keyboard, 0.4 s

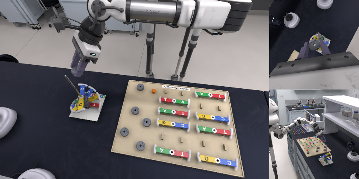R -228 371 328, -57 76 -31, -49 -1 87, 38. Base. Camera 668, -5 84 53, 100 6 0

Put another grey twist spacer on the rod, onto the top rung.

> a15 w3 e2 x8
